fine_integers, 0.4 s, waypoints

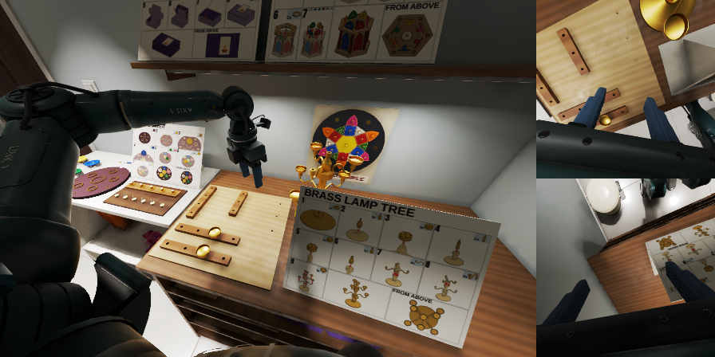R 349 -400 416, -1 0 -100, 0 100 0, 110. L 474 259 261, 12 -5 -99, -45 -89 -1, 55. Base. Head 25 35. Camera 109 37 556, 74 35 -57, 42 -91 0
34916,-40027,41606,-5,-31267,21,11000,47390,25899,26071,30259,-7244,1994,5550,0,0,0,4365,6122

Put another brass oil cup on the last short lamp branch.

34904,-40044,41657,-2,-31272,33,11000,42566,33689,14651,30501,-7062,859,5550,-1,-1,-2,4345,6117
